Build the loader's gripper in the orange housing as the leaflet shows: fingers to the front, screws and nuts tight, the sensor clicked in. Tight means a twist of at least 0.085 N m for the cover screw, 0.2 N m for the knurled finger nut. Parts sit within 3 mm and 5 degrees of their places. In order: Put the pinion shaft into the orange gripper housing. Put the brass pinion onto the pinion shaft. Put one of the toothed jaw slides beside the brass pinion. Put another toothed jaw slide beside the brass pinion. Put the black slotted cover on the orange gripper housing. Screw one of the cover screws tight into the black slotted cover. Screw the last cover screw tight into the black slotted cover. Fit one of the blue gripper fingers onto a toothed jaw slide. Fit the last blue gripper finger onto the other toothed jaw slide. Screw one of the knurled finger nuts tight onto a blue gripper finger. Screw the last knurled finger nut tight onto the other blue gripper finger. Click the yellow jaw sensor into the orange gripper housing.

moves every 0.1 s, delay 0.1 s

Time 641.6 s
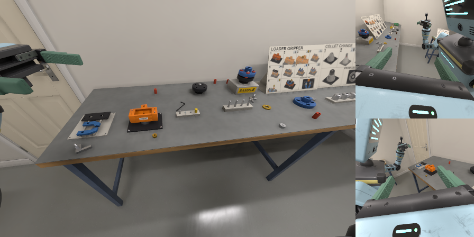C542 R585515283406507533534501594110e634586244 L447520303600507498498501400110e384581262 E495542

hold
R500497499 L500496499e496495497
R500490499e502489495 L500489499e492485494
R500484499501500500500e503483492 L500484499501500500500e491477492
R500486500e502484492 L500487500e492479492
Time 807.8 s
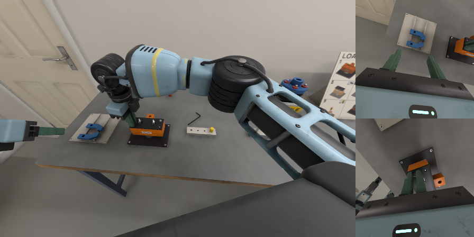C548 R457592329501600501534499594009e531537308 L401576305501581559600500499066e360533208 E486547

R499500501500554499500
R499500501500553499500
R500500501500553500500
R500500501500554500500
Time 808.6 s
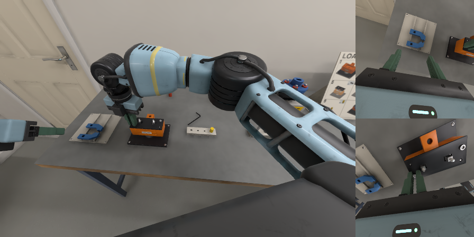C548 R457592330501600501590500456009e530535308 L401576305501581559600500499066e360533208 E486547

R499500500499554500500e499495499
R499500499499554500500
R499500500500550500500
R499500500500531500500
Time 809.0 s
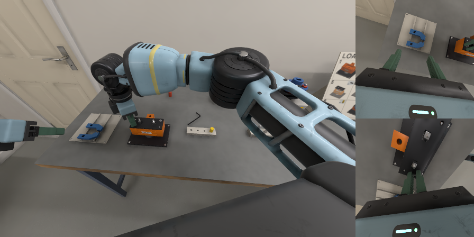C548 R457592330501600501542501409008e530533308 L401576305501581559600500499066e360533208 E486547

R499500501500512500500
hold
hold
R499500501500500500510
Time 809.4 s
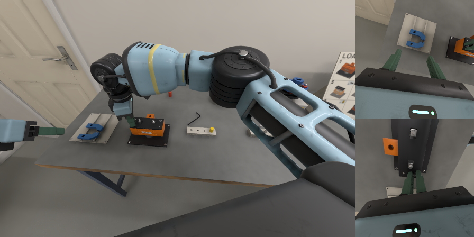C548 R457592330501600501524501403008e530533308 L401576305501581559600500499066e360533208 E486547

R500500501500500500505
hold
hold
hold
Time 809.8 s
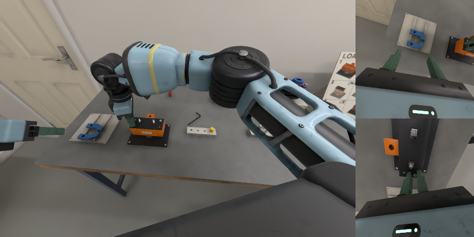C548 R457592330501600501524501403013e530533307 L401576305501581559600500499066e360533208 E486547

hold
R500494500 L499502502500496500472
R501488499500499500500 L498505504500492500500
R508484498500496500500 L498509508499484500500
R517483496500492500500 L496513512499476500500
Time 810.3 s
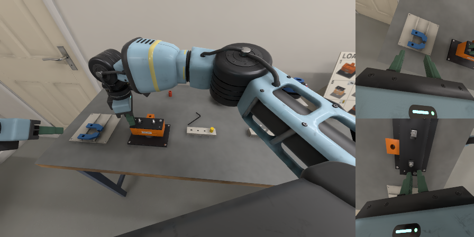C548 R458589329501600501525501403013e530531307 L401577307496581559600500507042e360532210 E486547

R529485494500486500500 L495517516499468500500e511486543
R539489491500481500500 L494521518499461500500e516486553
R547493489500477501500 L494523519499456499500e523490561
R551496487500475501500 L495524519499454499500e528495562
